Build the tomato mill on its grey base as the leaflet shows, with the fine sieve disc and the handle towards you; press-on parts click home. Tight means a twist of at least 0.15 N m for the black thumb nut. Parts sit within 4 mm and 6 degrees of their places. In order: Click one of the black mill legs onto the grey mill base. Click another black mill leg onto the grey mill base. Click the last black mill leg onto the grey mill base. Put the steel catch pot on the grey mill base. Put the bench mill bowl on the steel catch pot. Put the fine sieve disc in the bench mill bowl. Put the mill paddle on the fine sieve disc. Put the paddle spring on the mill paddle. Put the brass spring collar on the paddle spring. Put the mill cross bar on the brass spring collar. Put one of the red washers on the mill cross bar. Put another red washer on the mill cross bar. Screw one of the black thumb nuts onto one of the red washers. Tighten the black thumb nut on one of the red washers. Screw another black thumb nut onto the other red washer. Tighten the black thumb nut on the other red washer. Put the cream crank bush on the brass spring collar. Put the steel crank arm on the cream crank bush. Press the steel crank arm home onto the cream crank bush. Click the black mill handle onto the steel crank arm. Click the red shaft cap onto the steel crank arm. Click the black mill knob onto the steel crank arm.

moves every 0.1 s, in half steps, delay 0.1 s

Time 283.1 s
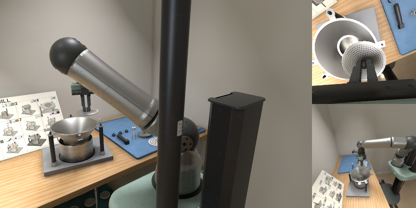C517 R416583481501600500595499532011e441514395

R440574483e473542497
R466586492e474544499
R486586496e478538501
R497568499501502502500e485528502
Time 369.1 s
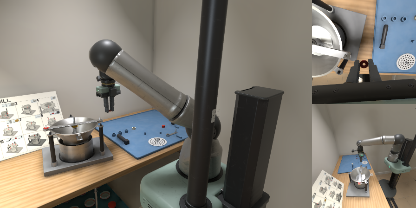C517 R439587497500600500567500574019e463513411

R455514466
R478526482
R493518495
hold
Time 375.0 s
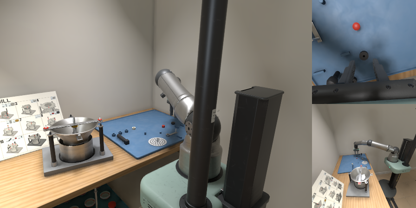C517 R532625589500600500453500588040e512545503

R500500500
R500506500
R499516498
R499534498
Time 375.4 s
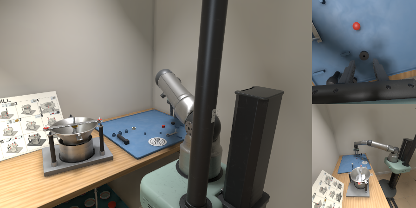C517 R532626589500600500453500588040e512546503

R500548500
R500548500
R498540501
R500530500
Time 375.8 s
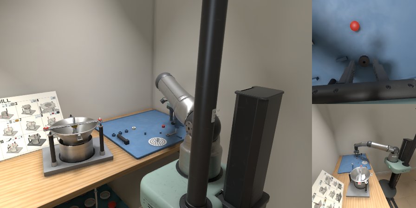C517 R531636589500600500453500588040e512551504

R502520499
R502510499
hold
hold
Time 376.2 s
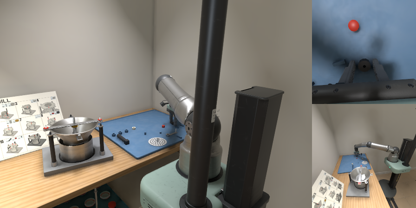C517 R532639589500600500453500588040e513552505

R500500500500500500460
hold
hold
hold
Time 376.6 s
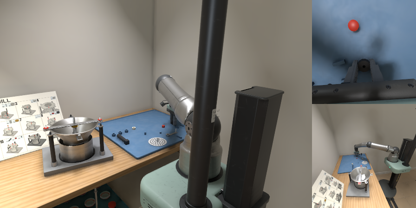C517 R532639589500600500453500588026e513552505

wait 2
R493480495500498500500
R483458487500494500500e475468484
R462448469500486500500e454450471
R444448454500480500500e441436457
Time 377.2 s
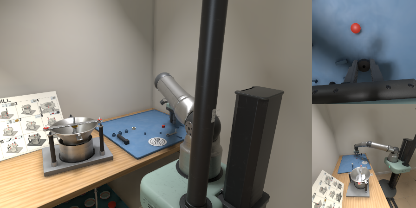C517 R529633586500600500450500586026e507545501

R432452444500476500500e437434450
R426462438499472498500
R423466438499472498500
R423466438500472500500
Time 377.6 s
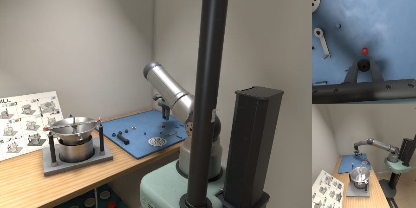C517 R513624573500600501434500575026e494531489

R426466438498472501500e458452441
R426466438497474499500e459458440
R423466438499474498500e464458437
R425466437500472500500e472458438
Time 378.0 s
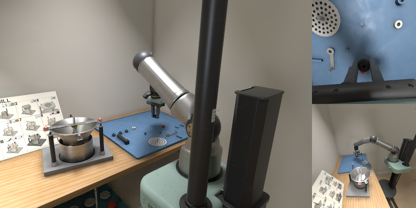C517 R496616560500600500419500559026e485520475

R426466438498472501500e477460439
R424466439498472501500e480462440
R425466437500472500500e482466439
R425466437500472500500e484468440
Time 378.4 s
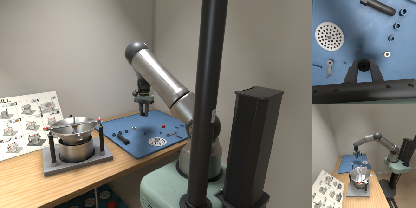C517 R479608546500600500408499540026e480511461

R426466438499474498500
R424468439499474498500
R423468438498472501500e494476448
R425466437498472501500e494480448
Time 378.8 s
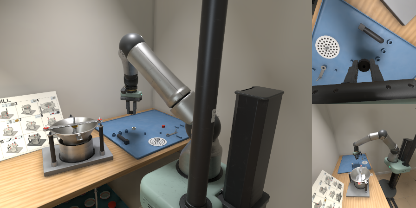C517 R462601531500600500402500520026e478505448

R426466438500472500500e496482452
R424466439500472500500e498484455
R424466439500474500500e497486458
R425468437500474500500e496490461
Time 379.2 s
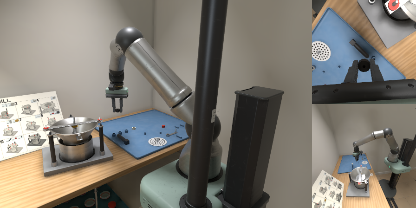C517 R446593517500600500400500498026e477501438

R425466437500472500500e498492464
R423466438498472501500e496496468
R424466439498472501500e493500472
R425468437500472500500
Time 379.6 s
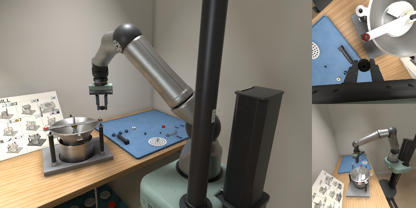C517 R429585503500600500403500476026e476500430

R425468437500472500500
R424468439500474500500
R423472438500474500500e482514480
R424476435500472500500e477520481
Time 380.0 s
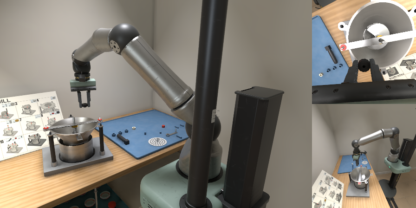C517 R412578489500600500410500457026e474502426

R421482434498470501500e474524487
R422490436498470501500
R422504436500472500500
R426520438500474500500
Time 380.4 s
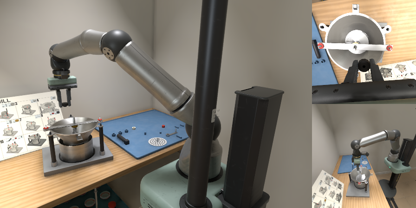C517 R394575474500600500422500437026e467509423

R437542450498478501500
R454560464498484501500e472542491
R475558480501490502500
R491544492501496502500
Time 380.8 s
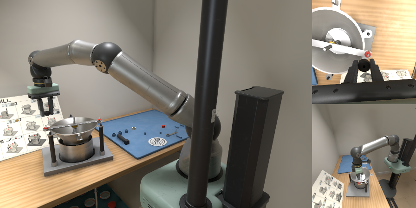C517 R382585464500600500433500426026e461517422

R500522500
hold
hold
hold
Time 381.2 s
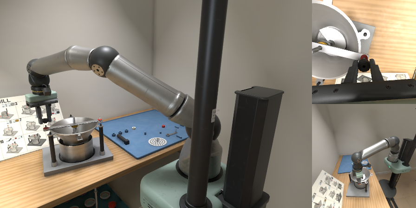C517 R381589464500600500433500425026e460518422

R500502500
R502506499
R503508498
R502510499
R500510500
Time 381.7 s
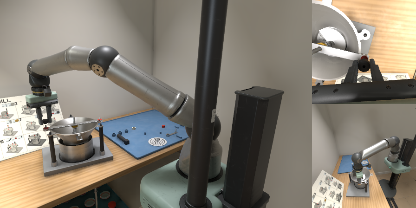C517 R382590464500600500433500425026e460518422

R500510500
R500510500
R500510500
R500510500
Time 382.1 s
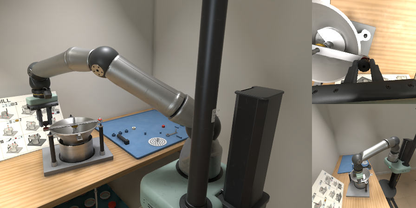C517 R382593464500600500433500425026e460518421

R500506500
hold
R500500500
hold
R500500500500502500500
R500500500500534500500
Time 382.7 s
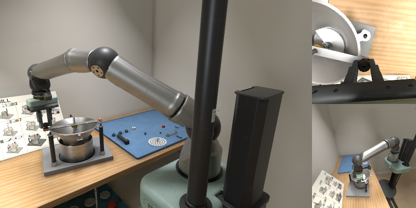C517 R382594464500600500433500426026e460519421

R500500500500578500500e494510485
R500500500500600500500
R500500500500606500500
R500500500500608500500e491514480
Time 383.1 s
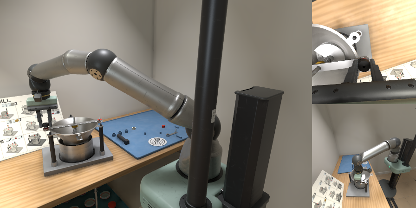C517 R381594464500600500403500476026e459521418

R500500500500608500500
R500500500500606500500
R501500502500606500500e491516484
R500500500500608500500
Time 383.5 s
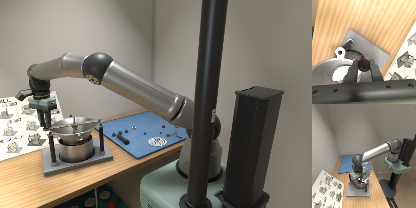C517 R381594464500600500417500556026e457524414

R500500500500608500500
R500500500500608500500e492516486
R502500499500608500500
R502500499500608500500
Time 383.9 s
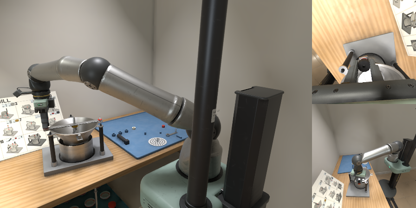C517 R381594464500600500486500599026e455527412

R500500500500608500500e491518489
R500500500500606500500
R502500499500606500500
R502500499500608500500e493518488
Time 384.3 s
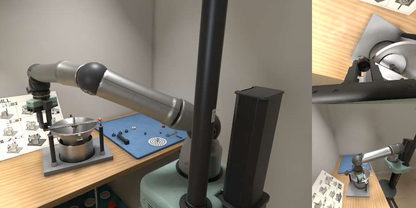C517 R381594464500600500564500577026e454530409

R500500500500608500500
R500500500500608500500
R500500500500608500500
R502500499500608500500e492518491
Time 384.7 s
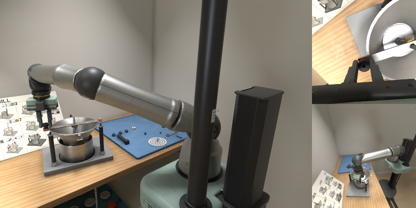C517 R381594464500600500600500504026e453533408

R500500500500606500500
R500500500500608500500
R500500500500608500500e495514496
R500500500500608500500
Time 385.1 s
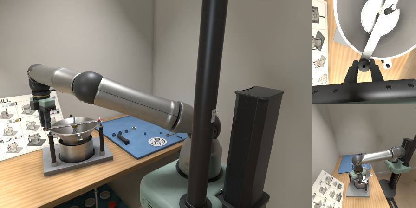C517 R382594464500600500570500429026e451537406

R500500500500606500500
R500500500500574500500e496512498
R500500500500530500500
hold
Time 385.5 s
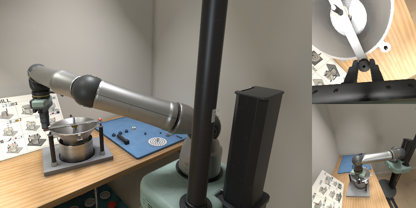C517 R382594464500600500513500401026e451539406

hold
R500500500500500500511
hold
hold
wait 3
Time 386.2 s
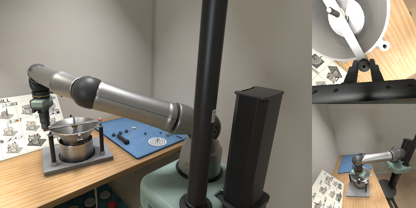C517 R382594464500600500512500401037e451539406

R500500500500486500500
R500500500500444500500
R500500500500408500500
R500500500500396500500e502490503
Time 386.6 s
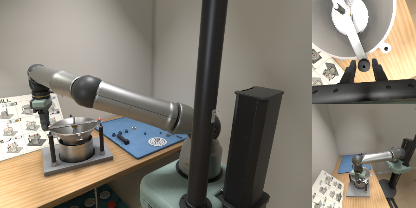C517 R381594464500600500541500409037e451537406

R500500500500394500500
R500500500500392500500
R501498502500392500500e504488507
R501500502500394500500
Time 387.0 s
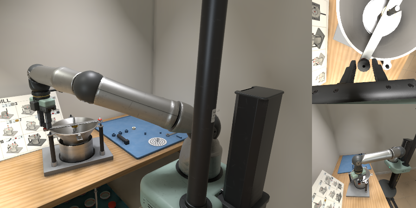C517 R382594464500600500595500469037e452534407

R499500498499392498500
R500498500500392500500e504488507
R500500500500392500500
R499500498500394500500
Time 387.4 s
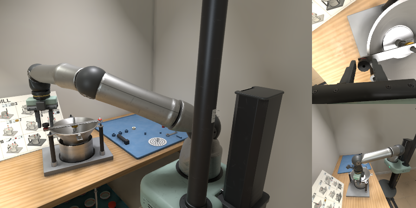C517 R382594464500600500587500549037e453531409

R500498500500392500500e505486509
R501500502500392500500
R500500500500394500500
R500500500500392500500e505488509
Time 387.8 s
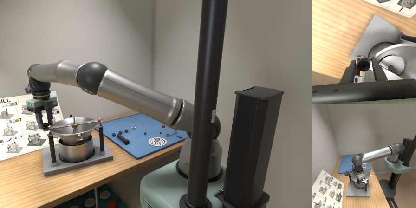C517 R382594464500600500522500598037e455528412

R500500500500392500500
R500500500500392500500
R500498500500394500500e506486510
R499500498500394500500
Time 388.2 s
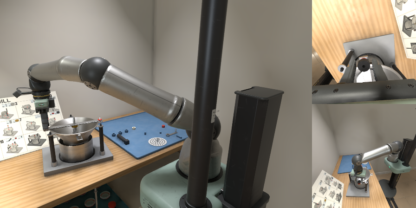C517 R382594464500600500442500582037e456525414

R500500500500392500500
R501500502500392500500e507490512
R500500500500392500500
R499500498500392500500
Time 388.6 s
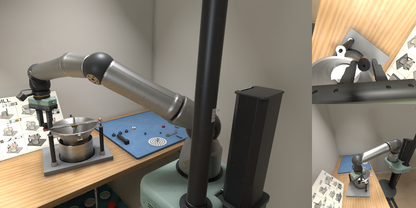C517 R382594464500600500401500512037e458522417

R501498502500394500500e508488514
R500500500501394502500
R499500498500406500500
R500500500500448500500
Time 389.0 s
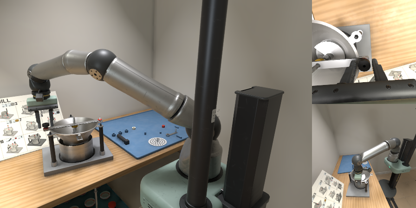C517 R382594464500600500423500436037e460519421

hold
hold
R500500500500500500463
hold
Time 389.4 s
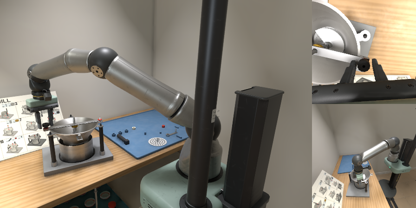C517 R381594464500600500433500425037e460519421

hold
hold
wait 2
R500500500500546500500e496508489
R500500500500594500500
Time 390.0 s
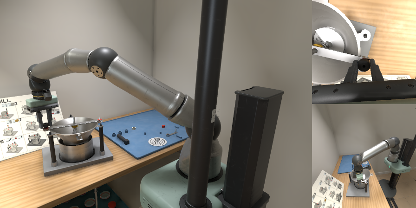C517 R381594464500600500430500429026e459519420

R500500500500608500500
R500500500500606500500e492512482
R500500500500606500500
R500500500500608500500e492514482
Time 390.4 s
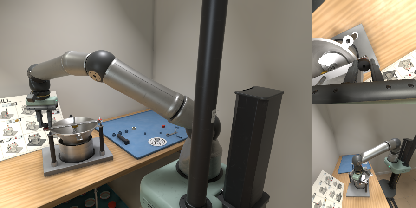C517 R381594464500600500400500503026e458522417

R500500500500608500500
R500500500500608500500
R500500500500608500500e494516485
R500500500500606500500
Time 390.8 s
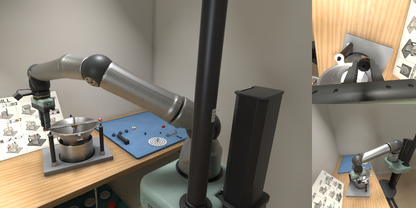C517 R382594464500600500436500576026e456525413

R500500500500606500500
R500500500500608500500e492516486
R500500500500608500500
R500500500500608500500
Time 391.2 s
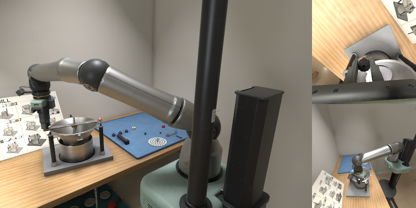C517 R382594464500600500513500599026e454528411

R500500500500608500500e493518488
R500498500500608500500
R500498500500606500500
R501498502500606500500e495516491
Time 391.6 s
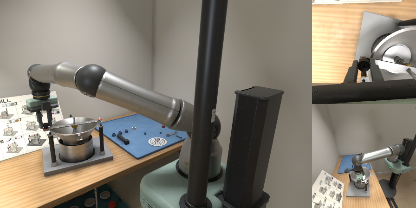C517 R381594464500600500582500557026e453532409

R500498500500608500500
R500500500500608500500
R500498500500608500500e494516494
R502498499500608500500
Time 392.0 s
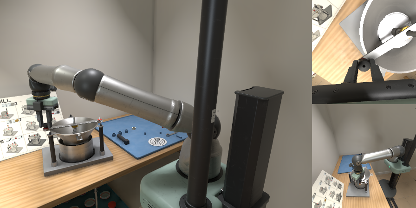C517 R381594464500600500597500477026e452535407

R502500499500608500500
R501498502499608498500e495516498
R501498502499606498500
R502500499500600500500
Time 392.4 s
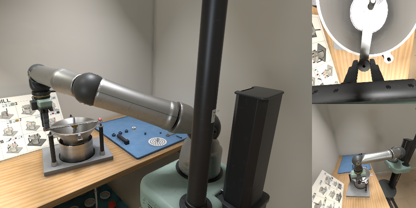C517 R381594464500600500548500412026e451538406

R502498499500562500500
hold
hold
hold
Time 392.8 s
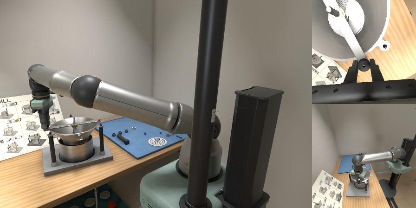C517 R381594464500600500513500401026e451538406

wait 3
R502496499
hold
hold
R502496499500502500511
hold
hold
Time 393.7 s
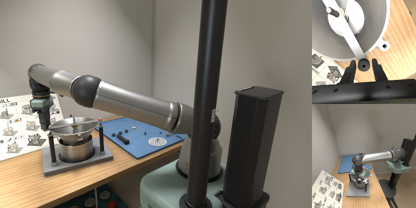C517 R382593464499600500512500401037e451538405

hold
R500502500499492498500
R500502500500452500500e500502500
R498500501500412500500
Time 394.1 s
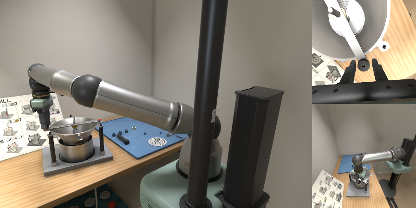C517 R382594464500600500528500404037e451538406

R500500500500396500500
R501500502500394500500e505488504
R500500500500392500500
R500500500500392500500e503488505
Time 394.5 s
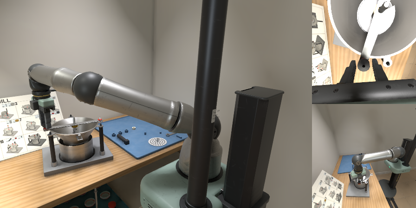C517 R382594464500600500589500455037e452535407

R501500502500392500500
R500500500500392500500
R500498500500394500500e506488506
R500500500500394500500
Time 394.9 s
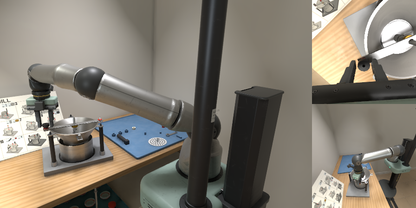C517 R382594464500600500593500536037e453532408

R499500498500392500500
R500498500500392500500e506486506
R501500502500392500500
R500502500500392500500
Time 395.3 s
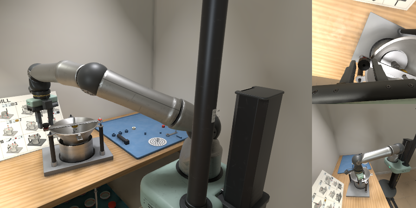C517 R382594464500600500536500593037e454529410

R500498500500394500500e507488508
R500498500500394500500
R500500500500392500500
R501500502500392500500e506486510
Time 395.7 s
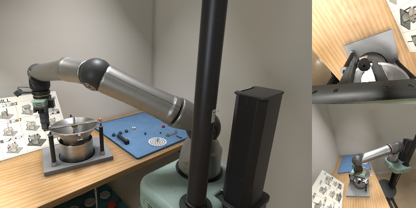C517 R382594464500600500455500589037e456525413

R500500500500392500500
R499500498500392500500
R500500500500394500500e509488511
R500500500501394502500
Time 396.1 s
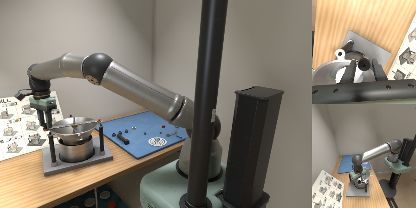C517 R382594464500600500404500526037e457523416

R500500500500392500500e508488514
R501498502500392500500
R500500500500394500500
R500500500500402500500e507490512
